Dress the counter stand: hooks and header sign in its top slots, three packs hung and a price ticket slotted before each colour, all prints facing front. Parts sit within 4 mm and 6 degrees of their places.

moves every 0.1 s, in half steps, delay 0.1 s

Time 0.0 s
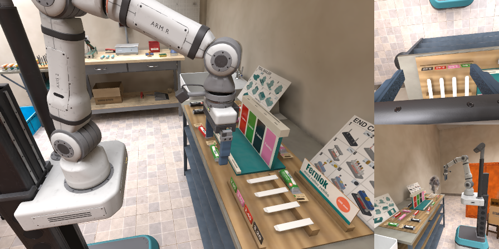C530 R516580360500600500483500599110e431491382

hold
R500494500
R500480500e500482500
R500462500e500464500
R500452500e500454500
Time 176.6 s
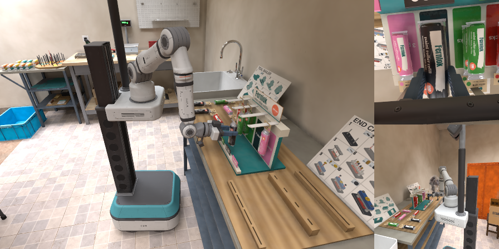C530 R555629459597517518482500598036e486528465

R510496503
R512498504
R518500505
R520500504
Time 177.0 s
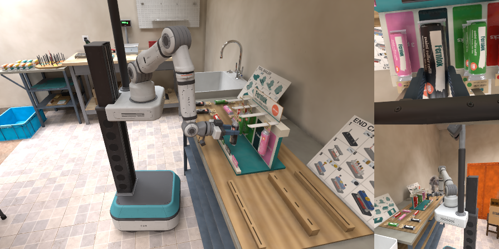C530 R557628460597518518482500598036e487527466

R520504504
R519506503
R517506502
R517504502
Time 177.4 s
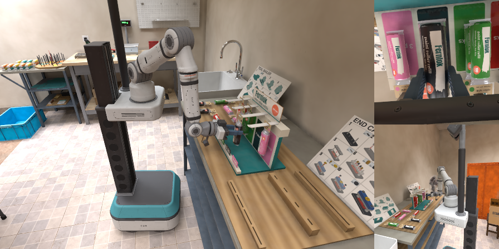C530 R562629461597518518482500598036e490528467

R525502504
R536500508
R547498509
R555498512
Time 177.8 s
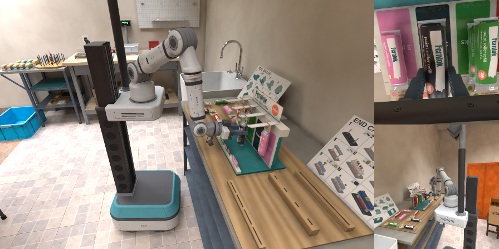C530 R568630462597518518482500598036e493529469

R558498511
R553498511
R541498508
R528500504
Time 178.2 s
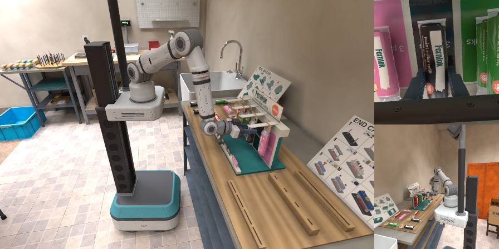C530 R580630464597518518482500598036e499531474

R514500503
R506500501
R500500500
hold
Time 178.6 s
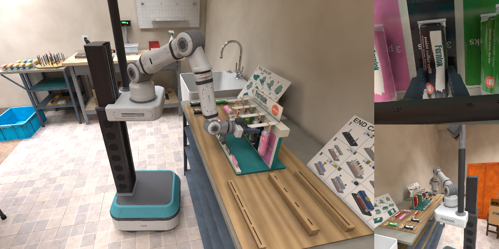C530 R583630464597518518482500598036e501532476

hold
hold
R500500500500500500518
hold
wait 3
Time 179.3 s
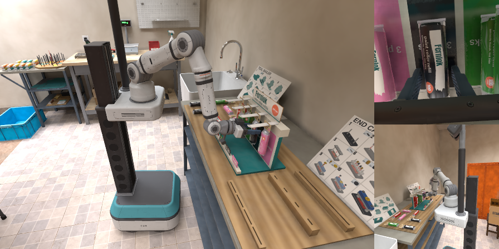C530 R583630464597518518482500598053e501532476

hold
hold
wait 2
R475498496
R447498489
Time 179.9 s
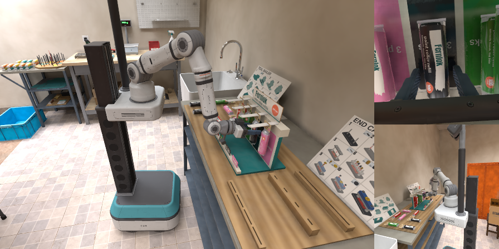C530 R582630464597518518482500598054e501532476

R416496482
R399494482499500502497
R393494492494500506500
R401496506490500510500
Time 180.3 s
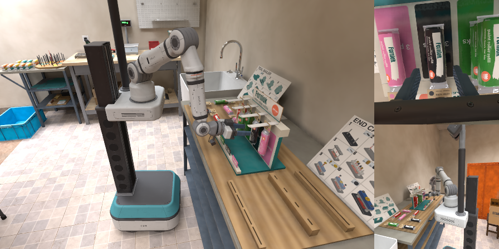C530 R567629461597518518482500598054e493529470

R430498528483500518500
R461500547475498525500
R479500559471496528500
R483498561471492528500
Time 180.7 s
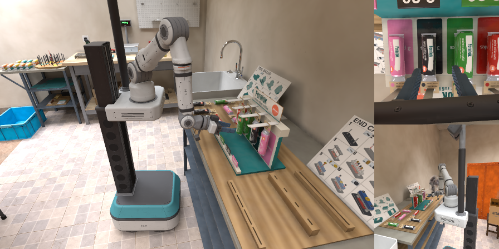C530 R551629466594532514482510598051e485518472

R483498557471490528500
R483498557471490525500
R483498557471488525500
R483498557472484526500
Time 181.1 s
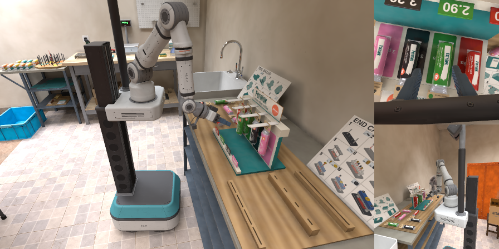C530 R548628478585552511473525593051e485506485

R483498557473482524500
R483498557473482522500
R486498556473480522500
R488500557474478522500
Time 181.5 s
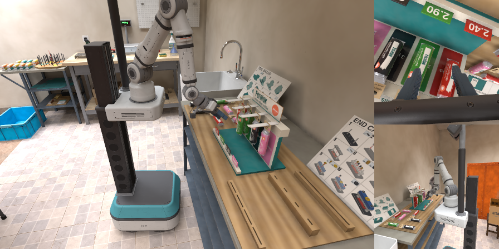C530 R545628490573568508456537582051e483498499

R490502556477478522500
R492504557478476520500
R492506557478474520500
R494508558478474520500
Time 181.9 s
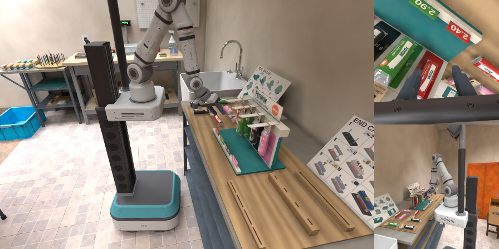C530 R542628502560580506438542566051e482492511

R498510558478474520500
R501514557480474521500
R503516558481472522500
R504516559481472522500
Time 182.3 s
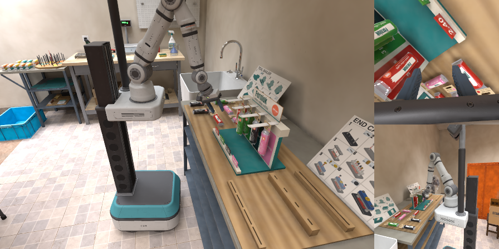C530 R542630515547588502421541546051e483491521

R504518559481472522500
R506518560484472521500
R507520563484472521500
R506520565485470524500
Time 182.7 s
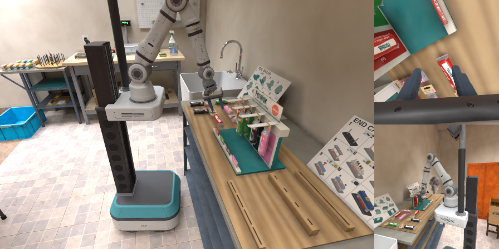C530 R543634527532595499408531523051e487493531

R505520566487470525500
R504520568488472526500
R507522567489474524500
R507524567489474524500
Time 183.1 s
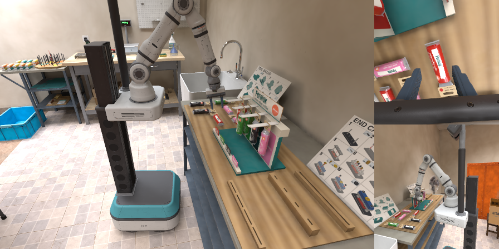C530 R545638541515599494401515500051e493497541

R506530553494480520500
R504532534497486514500
R503522515
R502508505
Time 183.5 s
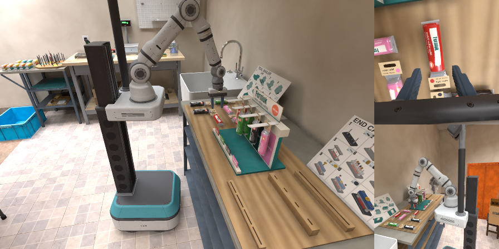C530 R546644552502599490401500485051e500504549

hold
hold
hold
hold
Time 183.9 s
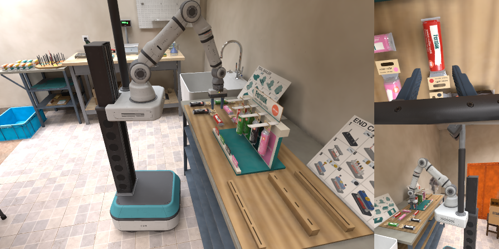C530 R546645553501599490401500484051e501505550

R502522496500498500500
R504548493500494500500
R505568491500494500500
R503572490500496500496
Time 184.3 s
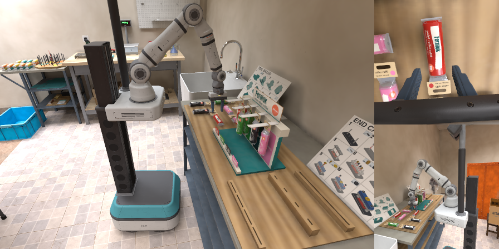C530 R547652552502599490402500481051e504509550

R502564492
R501550494
R499530497
R500512500
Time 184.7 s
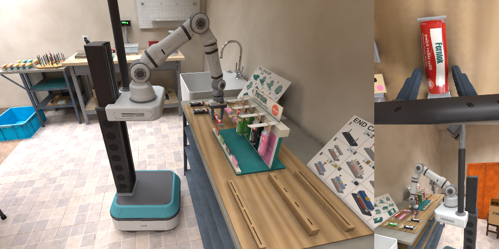C530 R547665551501599490402499480051e512518550

R500502500500500500496
hold
R500498500500500500496
R500498500
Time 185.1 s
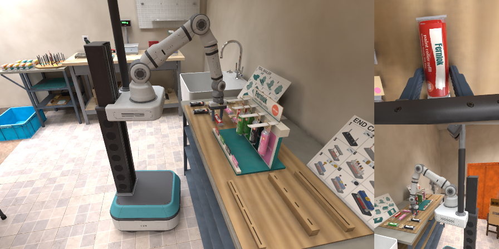C530 R547665551501599490402499480040e513520550

R500500500500500500496
hold
R500500500500500500496
hold
R500496500500500500496
R500476500
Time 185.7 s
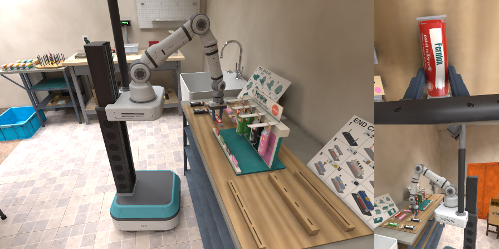C530 R547665551501599490402499480037e513520550

R501450498499502497500
R500430496499510493506
R502426492499518488500
R506446489504526484500
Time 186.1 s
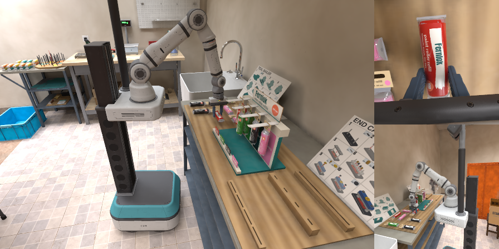C530 R547656550504599489401502483036e508513549

R507470488508528481500
R506484485514528478500
R505484482520526476500
R503482481524522477500
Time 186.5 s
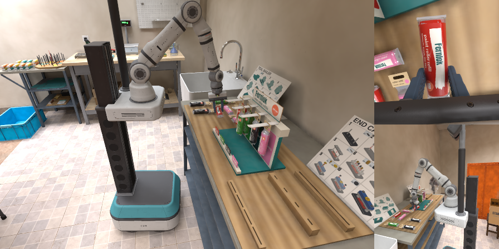C530 R548648548515599493401515503036e501505546

R503482481526518478500
R503482481527518478500
R501480480529518479500
R501480480529516479500
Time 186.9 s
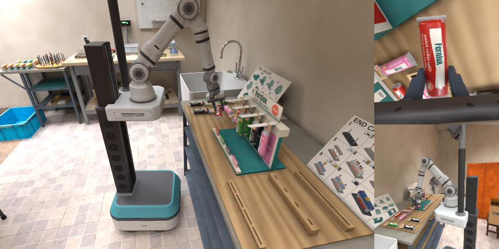C530 R549644544532595507407529522036e498501538

R501480480529514479500
R501478480529514479500
R501478478529514479500
R501478478530514478500
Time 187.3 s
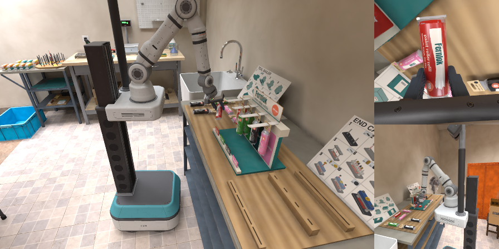C530 R550640540547585522415536539036e497500529

R502478476530516478500
R502476476530516478500
R500476475530514478500
R500478475529514479500
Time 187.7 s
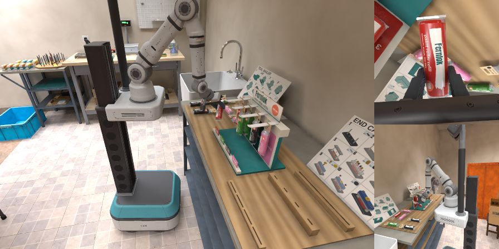C530 R550635535563570533427539556036e497502519

R498478474529516479500
R497478471529518479500
R496480469531518480500
R496480466531516480500
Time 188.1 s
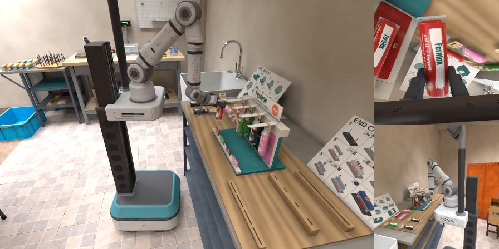C530 R549630529577552538440535572036e500507509

R495482463529518479500
R491484461529520479500
R489486458530520482500
R485488451529520484500
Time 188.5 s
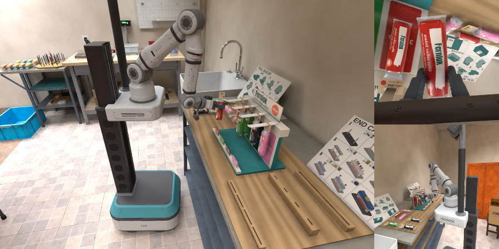C530 R548627521588532536455525586036e502515497

R484492446528522486500
R482500440529524488500
R485508440527524492500
R504510454521520495500
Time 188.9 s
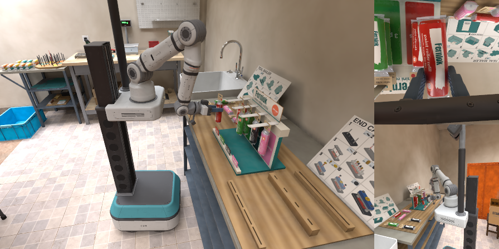C530 R544625510595515527472510595036e503525485

R523510474513512498500
R523506492504506500500
R510502499
hold
